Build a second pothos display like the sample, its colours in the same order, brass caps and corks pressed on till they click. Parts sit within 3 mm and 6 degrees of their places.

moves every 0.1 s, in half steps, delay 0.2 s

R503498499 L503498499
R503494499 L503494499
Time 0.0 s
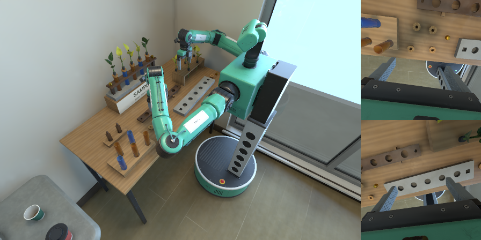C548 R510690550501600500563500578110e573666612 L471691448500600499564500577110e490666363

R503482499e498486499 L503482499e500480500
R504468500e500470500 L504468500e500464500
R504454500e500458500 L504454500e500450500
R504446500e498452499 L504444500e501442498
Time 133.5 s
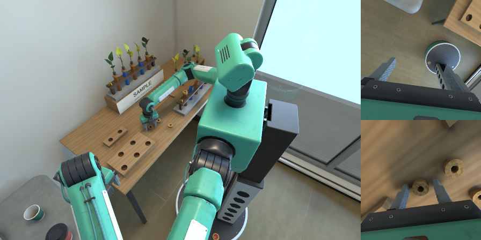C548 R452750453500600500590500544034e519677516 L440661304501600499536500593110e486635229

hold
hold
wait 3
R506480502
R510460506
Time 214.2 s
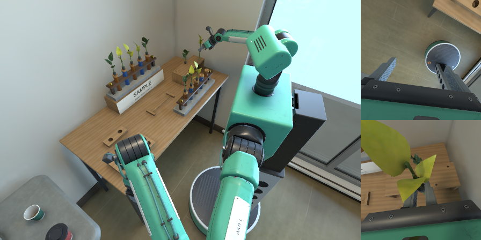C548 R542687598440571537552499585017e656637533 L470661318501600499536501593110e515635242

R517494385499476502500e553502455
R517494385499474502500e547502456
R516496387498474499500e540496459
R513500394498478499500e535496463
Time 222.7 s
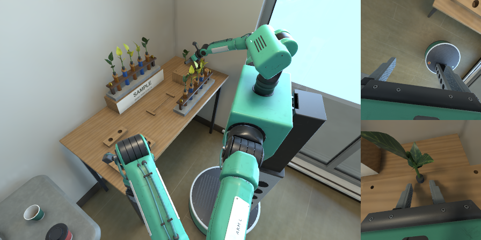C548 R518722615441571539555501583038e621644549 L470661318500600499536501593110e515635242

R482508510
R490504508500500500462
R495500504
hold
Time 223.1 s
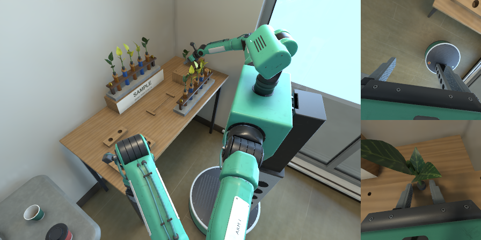C548 R513724618441571539555501583038e616645550 L470661318501600499536501593110e515635242

R501498498
hold
hold
R501498498
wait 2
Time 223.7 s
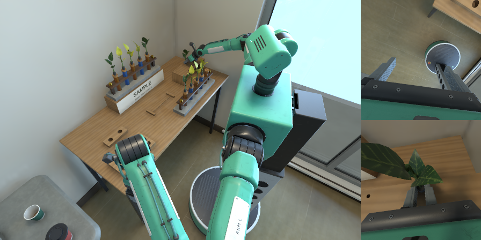C548 R513724618441571539555501583017e616646550 L470661318500600499536501593110e515635242

R501480498
R501460498
R501442498
R502434497
R502432497
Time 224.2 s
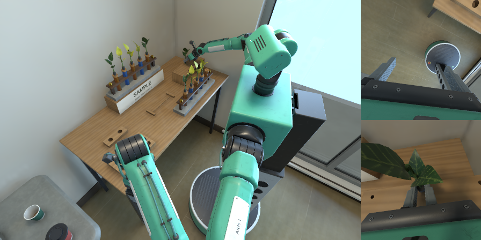C548 R513718619441571539555500583017e618644549 L470661318501600499536501593110e515635242

R504430498
R504428493
R511426486
R532432466
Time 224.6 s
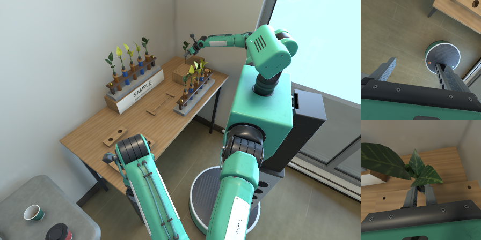C548 R513704618441571539555500583017e623642548 L470661318500600499536501593110e515635242

R551440443
R565454428e585496467
R570466421e587504461 Le500494500
R572474418500498500500e587504456
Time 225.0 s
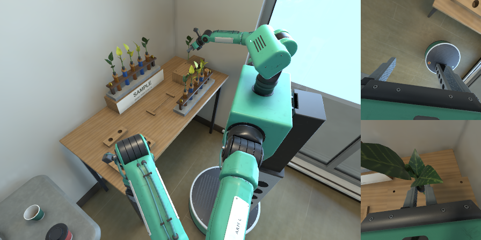C548 R522691608441571539556500583017e637640544 L470661318500600499536501593110e515635242

R570480417e585500450
R573488416e584498447
R573488416e580500442
R573490416e575504434
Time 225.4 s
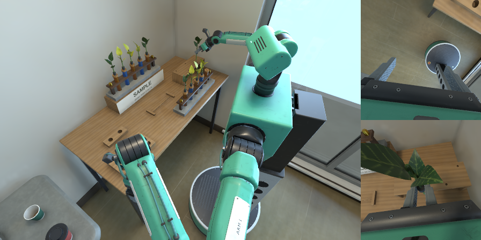C548 R537687592441571539555500583017e656640533 L470661318500600499536501593110e515635242

R572492418
R566496423
R557500434
R537506453e539500458
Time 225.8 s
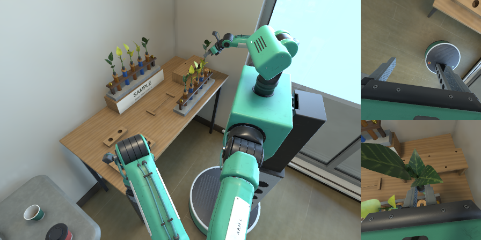C548 R553685575441571539555500583017e672640520 L470661318500600499536501593110e515635242

R519510470e522502476
R507508485e506506490
R505504496e502502497
hold
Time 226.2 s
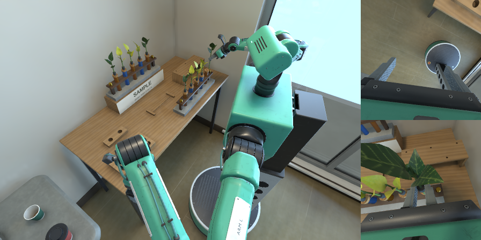C548 R558686568441571539555500584017e677641513 L470661318501600499536501593110e515635242

hold
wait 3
R503500499
hold
hold
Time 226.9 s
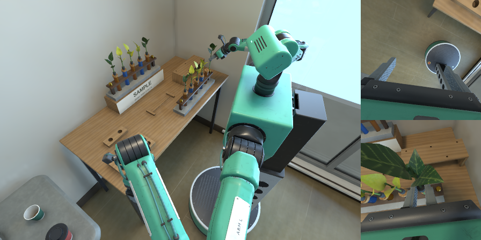C548 R558687568441571539555500584017e677641513 L470661318501600499536501593110e515635242

R503498499
hold
R499498502
R494500506
R487502509
R486502510
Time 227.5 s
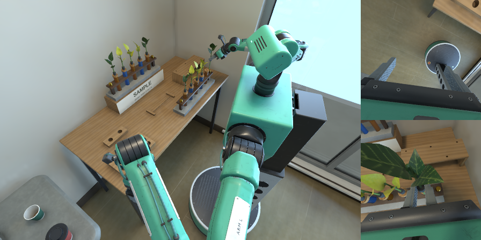C548 R558687569441571539555500584017e676641514 L470661318500600499536501593110e515635242

R490502508
R494502506
R498504503
R500510500
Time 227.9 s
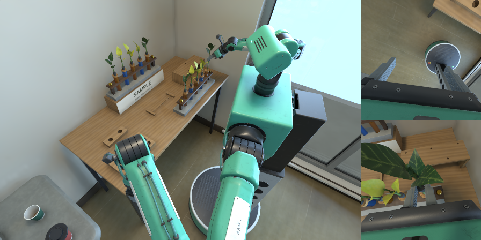C548 R555688571441571539555500584017e674641517 L470661318501600499536501593110e515635242

R501518498
R501526498
R501538498
R501550498e494508506 Le500500500
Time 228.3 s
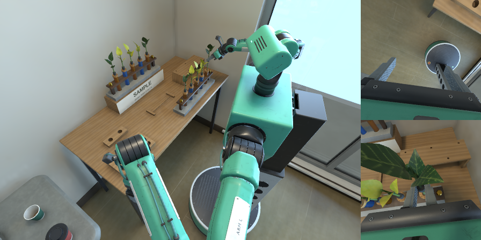C548 R554691571441571539555500584017e673640518 L470661318500600499536500593110e515635242

R503556499e490512508
R503554499e493510507
R502546497e493508507
R502534497e494508506
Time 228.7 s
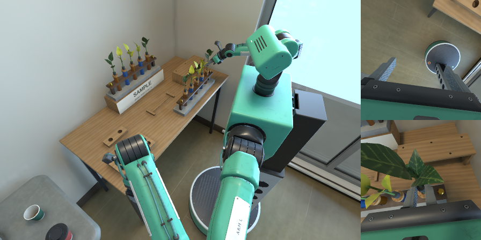C548 R554702571441571539555500584017e672642519 L470661318501600499536501593110e515635242

R501522498
R503512499
R503508499
hold
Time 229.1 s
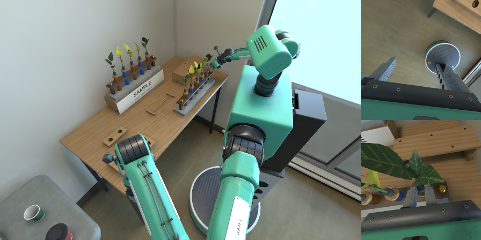C548 R554708571441571539555500584017e671643520 L470661318500600499536501593110e515635242

R501500498
hold
hold
R501500498500500500521
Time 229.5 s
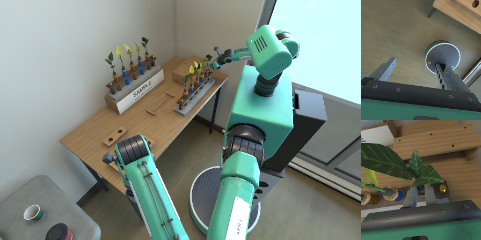C548 R554709571441571539555500584017e671643520 L470661318501600499536500593110e515635242

hold
hold
R503498499
hold
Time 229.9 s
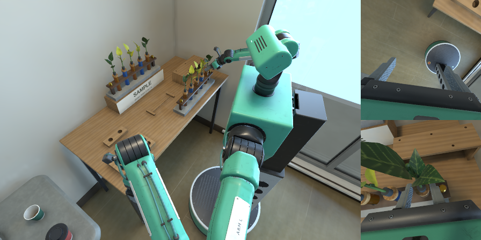C548 R554709571441571539555500584038e671643520 L470661318501600499536501593110e515635242

R513492491
R522484484
R534478477
R541472474
R539456473e535484456
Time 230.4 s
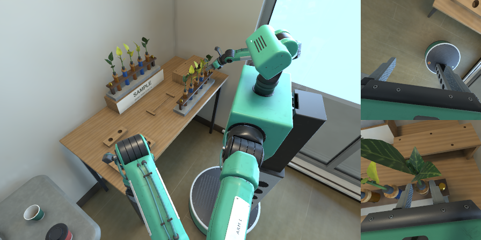C548 R557707569441571539555500584038e675642516 L470661318501600499536501593110e515635242

R534440477e532480454 Le500498500
R530432479e528478456
R529434481e524478459
R522446484
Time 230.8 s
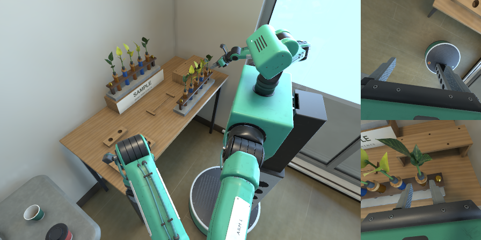C548 R565697564441571539555500584038e682638507 L470661318500600499536501593110e515635242

R516462489
R509480494
R504492498
hold
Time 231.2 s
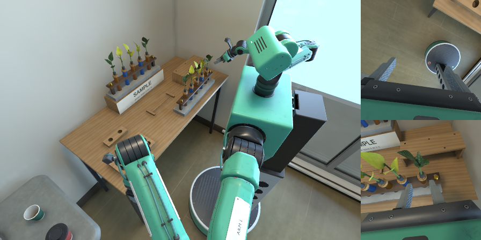C548 R569687561441571539555500584038e685634501 L470661318500600499536501593110e515634242

hold
hold
hold
hold
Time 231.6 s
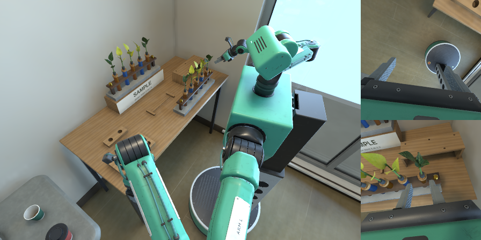C548 R569687561441571539555500584038e685634501 L470661318500600499536501593110e515635242

hold
hold
hold
hold
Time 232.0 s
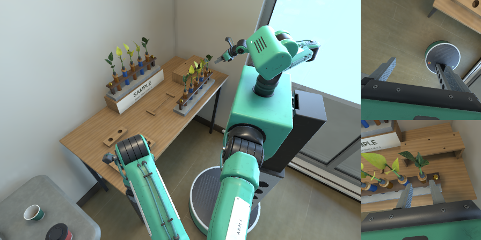C548 R569687561441571539555500584038e685634501 L470661318500600499536501593110e515635242

done
